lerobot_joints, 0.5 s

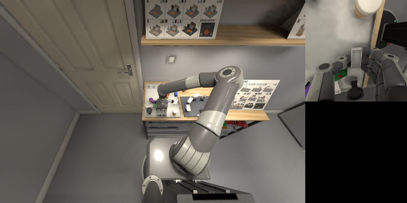R joints 40 69 58 119 123 -66 82, 460 71 34, -16 0 -99, -99 -1 16, 29, tips 0 -27 176, 30 25 178, 0 26 178, -30 26 178. Torso joints 880. Base. Camera 10 156 896, 55 -1 -84, -1 -100 0
{"j1.pos": 40.3, "j2.pos": 69.3, "j3.pos": 57.8, "j4.pos": 118.9, "j5.pos": 123.3, "j6.pos": -65.8, "j7.pos": 82.2, "grip.pos": 19, "thumb_x.pos": 0.0, "thumb_y.pos": -26.7, "thumb_z.pos": 176.1, "index_x.pos": 30.3, "index_y.pos": 25.3, "index_z.pos": 178.0, "middle_x.pos": 0.0, "middle_y.pos": 25.7, "middle_z.pos": 177.8, "ring_x.pos": -30.3, "ring_y.pos": 25.9, "ring_z.pos": 177.9, "t1.pos": 879.8, "forward.pos": 0.0, "left.pos": 0.0, "turn_left.pos": 0.0}

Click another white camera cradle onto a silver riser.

{"j1.pos": 40.8, "j2.pos": 67.9, "j3.pos": 58.7, "j4.pos": 119.5, "j5.pos": 124.9, "j6.pos": -66.1, "j7.pos": 81.9, "grip.pos": 8, "thumb_x.pos": 0.0, "thumb_y.pos": -9.6, "thumb_z.pos": 170.2, "index_x.pos": 30.3, "index_y.pos": 14.9, "index_z.pos": 174.9, "middle_x.pos": 0.0, "middle_y.pos": 16.7, "middle_z.pos": 174.8, "ring_x.pos": -30.3, "ring_y.pos": 16.9, "ring_z.pos": 174.9, "t1.pos": 879.8, "forward.pos": 0.0, "left.pos": 0.0, "turn_left.pos": 0.0}
